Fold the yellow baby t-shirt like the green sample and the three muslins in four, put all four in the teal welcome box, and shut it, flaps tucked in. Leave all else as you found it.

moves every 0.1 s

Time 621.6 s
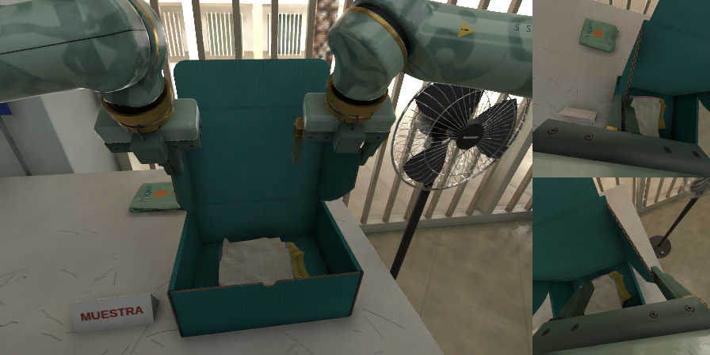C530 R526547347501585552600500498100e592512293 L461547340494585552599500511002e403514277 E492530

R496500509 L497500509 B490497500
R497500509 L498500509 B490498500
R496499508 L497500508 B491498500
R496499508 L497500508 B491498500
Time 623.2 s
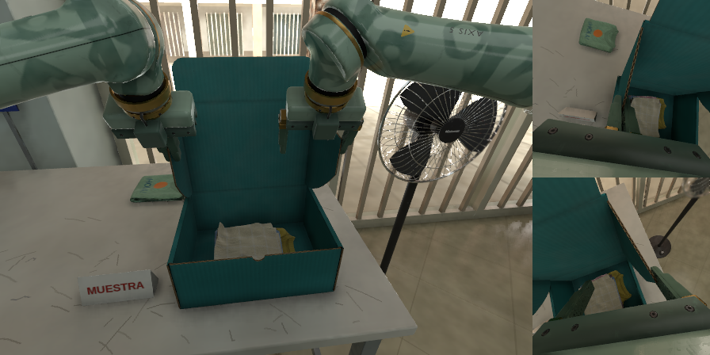C530 R521547359501585552600500498100e584513297 L457547352494586551599500511002e406518280 E492530

R499500502 L499499503 B497499500
R500500502 L500499502
B499500500
L499500500
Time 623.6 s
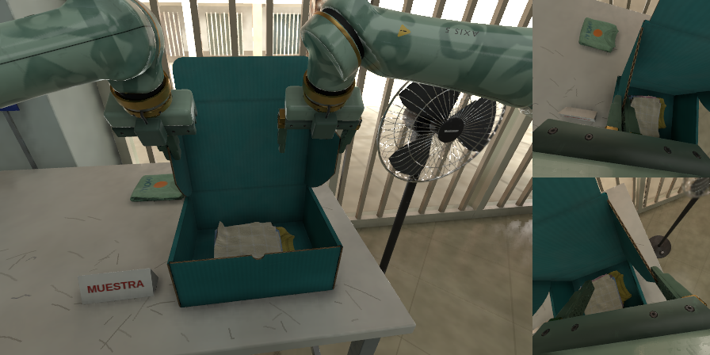C530 R521547359501585552600500498100e583513297 L456547353494586551599500511002e406518280 E492530

R500499500 L499500501 B499500500
R499499502 L499499503 B497499500
R498500505 L498499506 B494498500
R497500508 L497499508 B492498500
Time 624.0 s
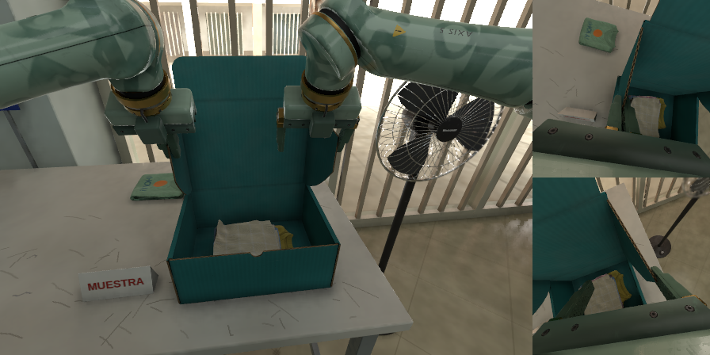C530 R521547361501585552600500498100e582513298 L455547355494586551599500511002e406519280 E492530

R496499510 L496499509 B490498500
R495499510 L496499510 B488497500
R496499509 L496499509 B488497500
R498499507 L497499507 B491498500
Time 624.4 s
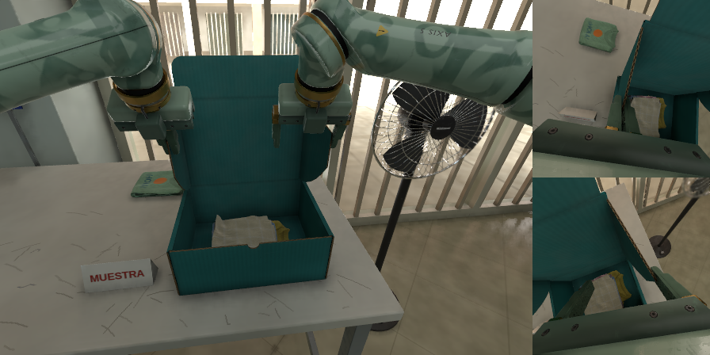C530 R519547366501585552600500498100e578514300 L454547359494586551599500511002e408520282 E492530

R498500505 L498499505 B494499500
R498500502 L499500503
hold
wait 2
L500499499500500500500
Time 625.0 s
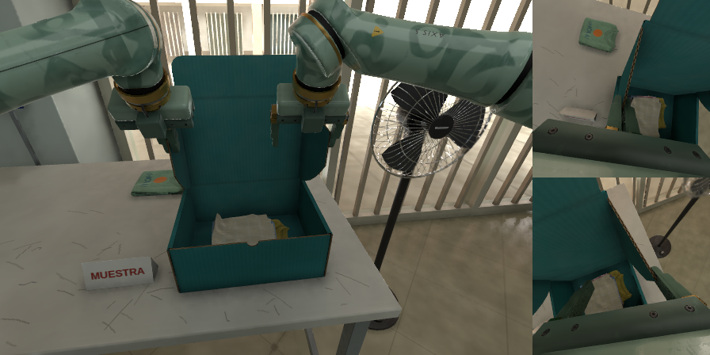C530 R518547367501585552600501498100e577514300 L453547360494586551599500511002e409520282 E492530

R500499499499500500493
R501499499498500500500 L501499499500499500500
R501499499497499500485 L502499499
R502500499495498500500 L502499500501498500500
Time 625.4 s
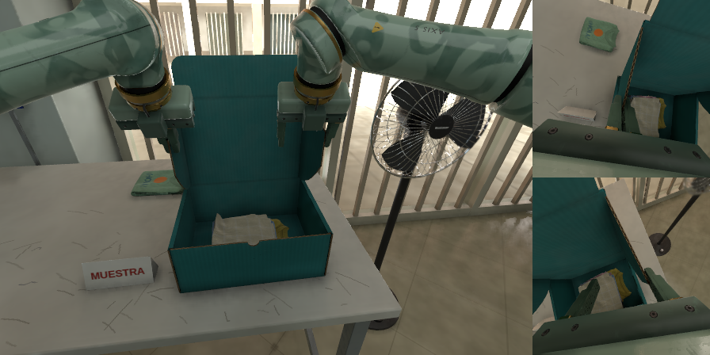C530 R519547367500587549600501499080e577514300 L454547360494586551599500512002e409520282 E492530

R502499499495499500487 L503499500501498500500
R502499499495499500500 L503499500501498500500
R503499499494499500486 L503499499501498500500
R503499499494499500500 L502499499501498500500
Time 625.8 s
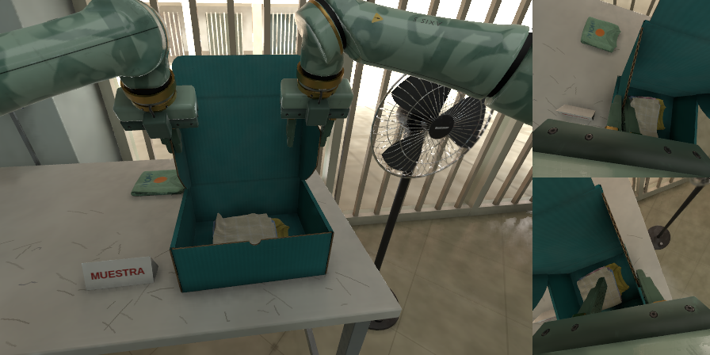C530 R520547367499591541600501500053e575513300 L455547360492586551599500516002e411519282 E492530

R502499499495498500487 L502499499501498500500
R502499499495498499500 L503499499501498500500
R502499499494499499486 L503499499501498500500
R502499499494499500500 L502499499500498500500
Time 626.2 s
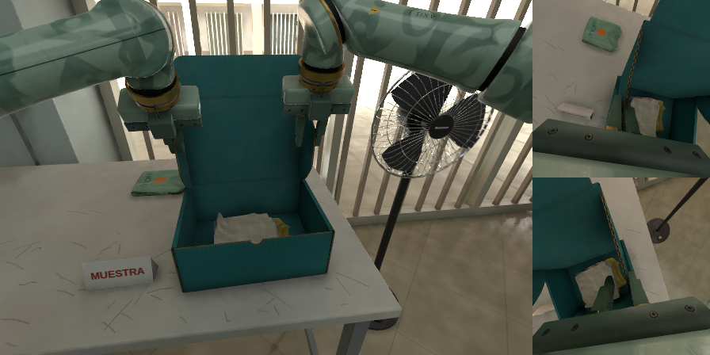C530 R521547367499594533600500503026e572512300 L456547360490586551598500519002e412519282 E492530

R503499499495499500494 L502499500
R502500499497499500500 L502499500501499500500
R501500499498500500500 L502499499501499500500
hold
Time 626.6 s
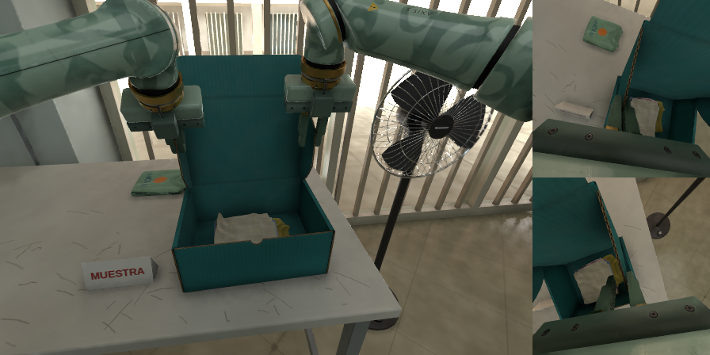C530 R521547366499596528600500504020e570512300 L456547360489585551598500521002e413518283 E492530

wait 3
L500498499
hold
hold
L501498499
R500499499500500500480
hold
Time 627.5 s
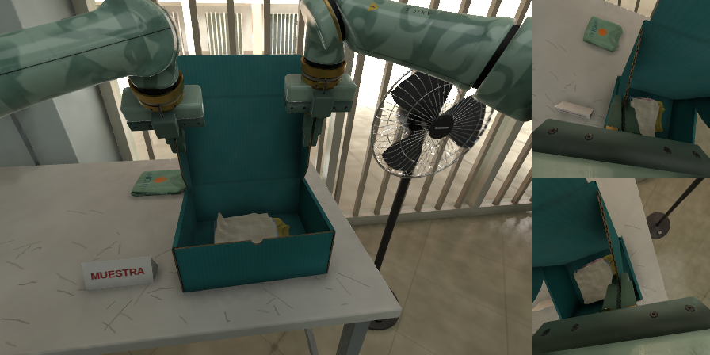C530 R522547367499596528600500503003e570512300 L456547360489586551598500521002e413518283 E492530

hold
hold
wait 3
R499500497502499500500 L501499497502501500500
R499502494503498500500 L501500495504501500500
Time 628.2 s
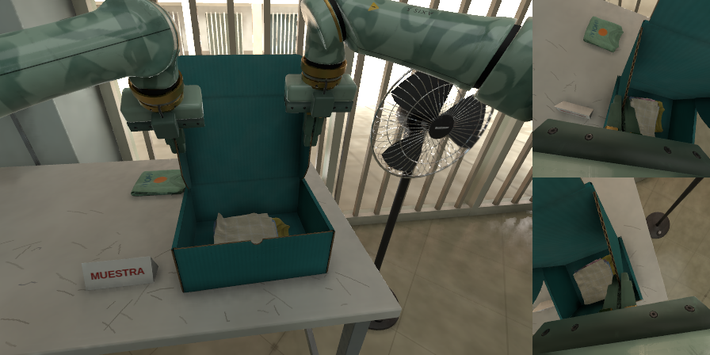C530 R522547366499596529600501502003e571512300 L456547360489585551598500521002e412518282 E492530

R500503492505498500500 L501502494505501500500
R500505490505498500500 L502503494506501500500
R500506489506499500500 L502504493506501500500
R500505489506499500500 L502504493506501500500
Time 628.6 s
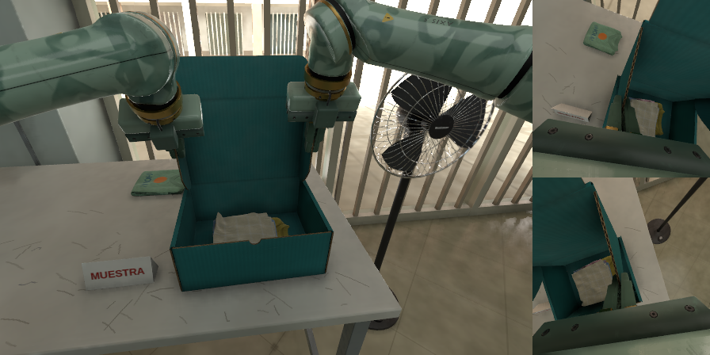C530 R522549363498593537600501503003e578514299 L456549358488580558598499521002e408519281 E492530

R500506490506498500500 L502504492506501501500
R500506491506498500500 L502505492506501501500
R500507492506499500500 L502506493507501500500
R500507493506499501500 L502506493507501500500
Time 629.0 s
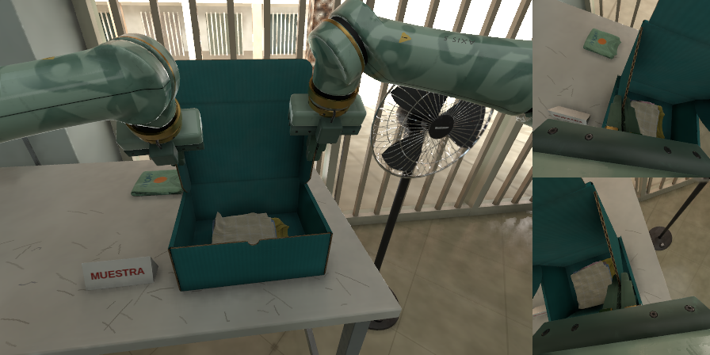C530 R522552359497589546600502503003e585516298 L457551355487574566598498521002e404521279 E492530

R500507493506499501500 L502506492506502501500
R500506493506499500500 L502506493506502501500
R499505494505499500500 L502505494505501500500
R499503496503498500500 L502504496504501500500
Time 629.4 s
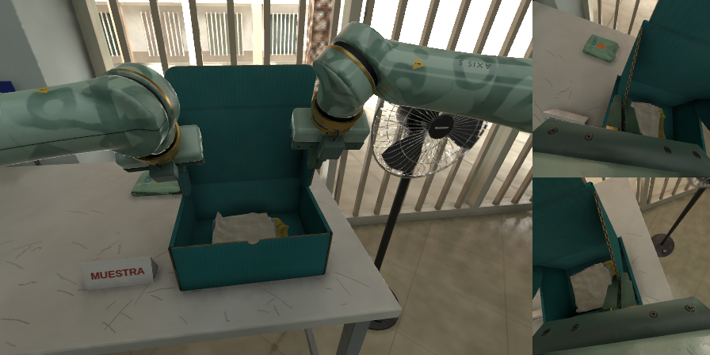C530 R523555357496584553600503503003e589518297 L457554352486568572598498521002e401523279 E492530

hold
R499500498
hold
L501500498
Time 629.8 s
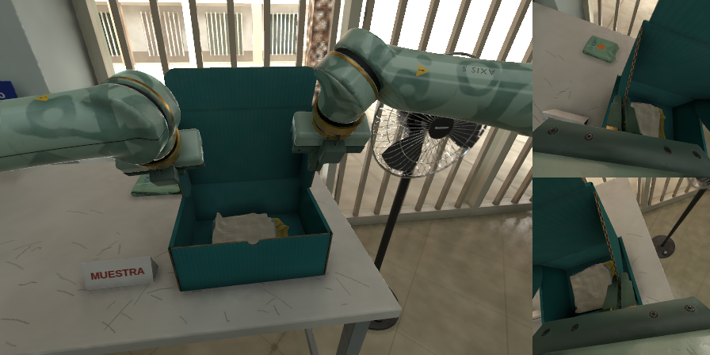C530 R523555357496584554600503504003e590519297 L457554352486567573598497521002e401523278 E492530

hold
hold
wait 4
R499499498501499500500 L502501499
R499501497502499500500 L503502498502500499500
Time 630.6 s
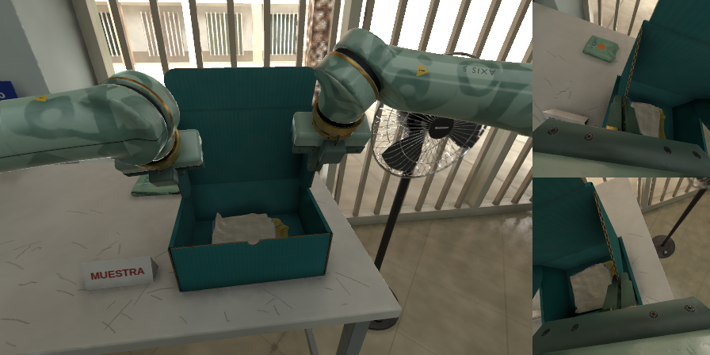C530 R523555356496584555600503504003e590519297 L457554352486567573598497520002e401523278 E492530

R498502497503499500500 L504503497503500499500
R499502497503499500500 L503504497504500500500
R499502497503498499500 L503505496504500500500
R499502497503498500500 L503505496504500499500
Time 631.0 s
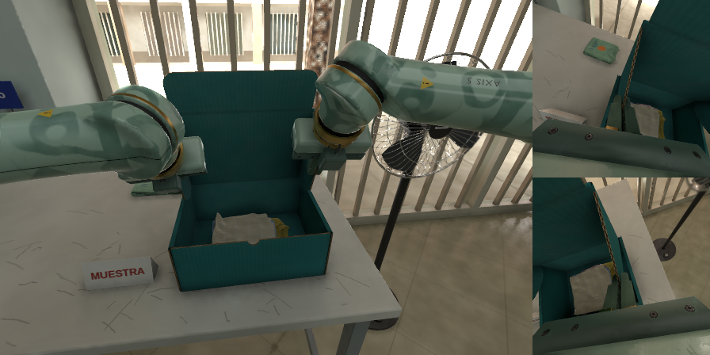C530 R523557355495581558600503504003e592520297 L458556351485563576597496523002e401524279 E492530

R499503496503499500500 L503505496503500500500
R499503496503499500500 L503504497503501500500
R499503497503498500500 L502504497503501500500
R499503497504498500500 L502505497504501500500
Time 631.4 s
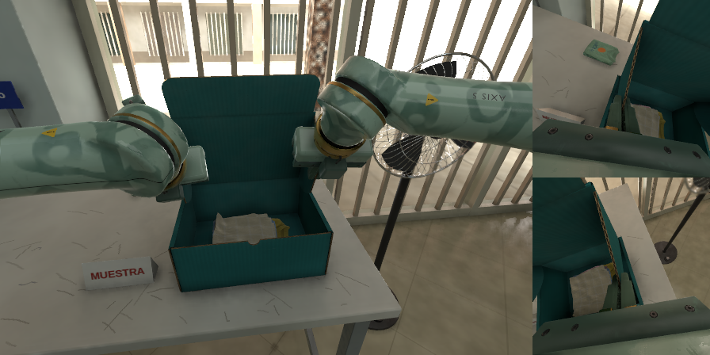C530 R523559354495578562600504504003e593521296 L458557350484559579597495524002e400525279 E492530

R499503497504499500500 L502505497504501500500
R499503497503499500500 L502505496503502500500
R499503497503498500500 L502504496503502501500
R499503497503498500500 L502505496503501500500
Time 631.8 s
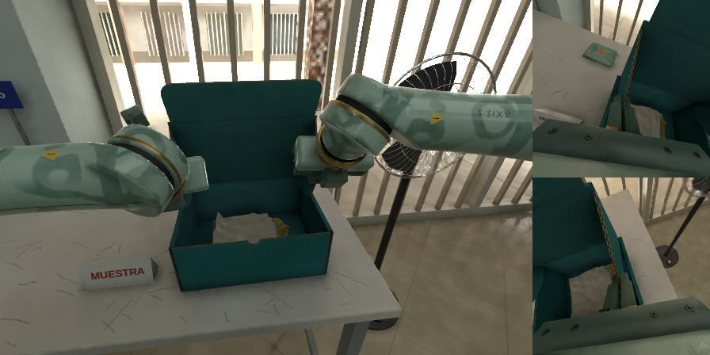C530 R523560353494575566600504504003e595523296 L458559349484555582597494523002e400526279 E492530

R499503497503499500500 L502505497504501500500
R499503497504499500500 L501505497504502500500
R499503497503498500500 L501505497503502500500
R499503497503498500500 L502505497503501500500
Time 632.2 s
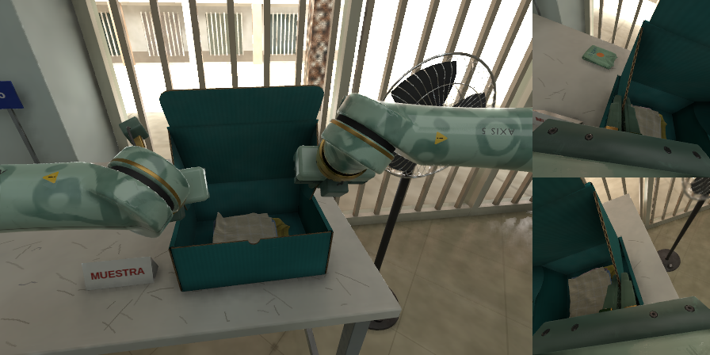C530 R523562352494571570600504504003e596524296 L458561348484550585597494523002e399528279 E492530

R499504497503499500500 L502505497503501500500
R499503497503499500500 L502505497503501501500
R499503497503498500500 L502505497503501501500
R499504498503498500500 L502506497504501500500
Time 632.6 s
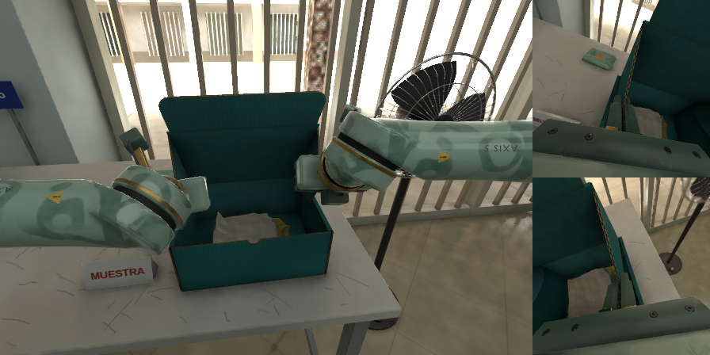C530 R523564351494567574600505504003e597525296 L459563347483546587597493523002e399530279 E492530

R499504498504498500500 L501506497504502500500
R499503497503499500500 L501505497503502500500
R498503497503499500500 L502505497503501500500e499501500
R499504498503498500500 L502505497503501500500
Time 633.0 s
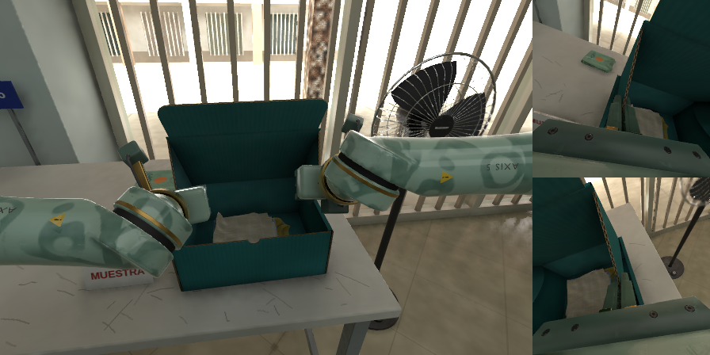C530 R523566351493563577600505504003e598527296 L459565346483541590597492522002e399532279 E492530

R499504498503498500500 L502505497503501501500
R499503498503499500500e499499500 L502505498503501501500
R498503498503499500500e499493499 L502505498503501500500
R498503498503498500500e498490498 L501505498503502500500
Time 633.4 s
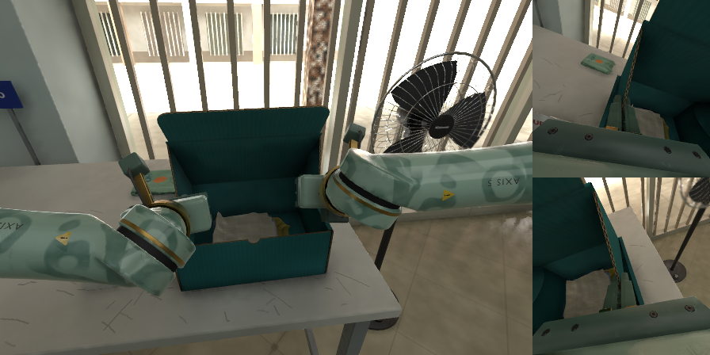C530 R523568350493559580600506505003e598526295 L459566345482536592597492522002e399534280 E492530

R499503497503498499500e497489498 L501506498503502500500
R498503497503498499500e497483497 L502505498503501500500
R498503498503498500500e495480496 L502505498503501500500
Re494485497 L502504498
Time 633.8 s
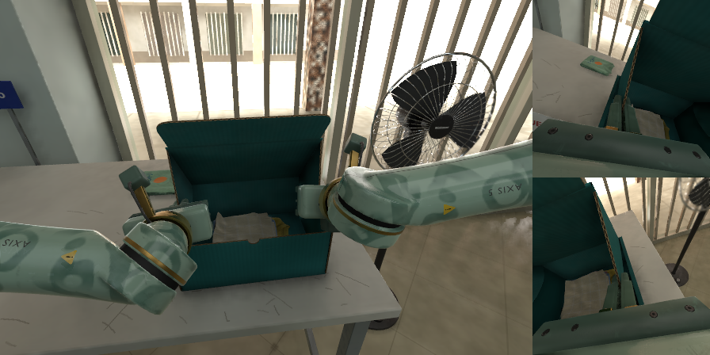C530 R523570350492555583600506505003e596520294 L459569345482531593597491522002e399536280 E492530

R499500499
hold
R499499499
R498498499500499499516
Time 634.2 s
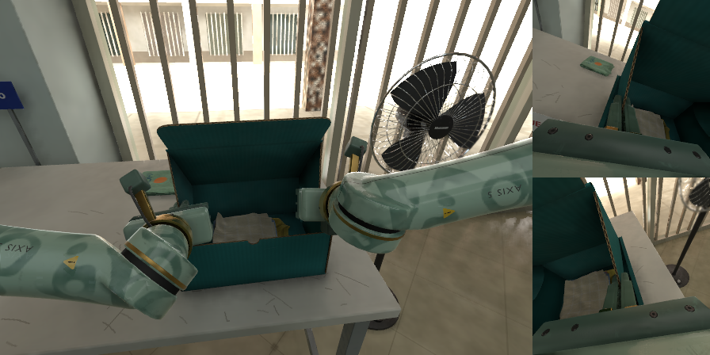C530 R524571350492554584600506506003e596519294 L459569345482531593597491522002e399537281 E492530

L501501499500502501500
R498499499 L500500499499503502500
L498500499499503501500
L498500499499503501500
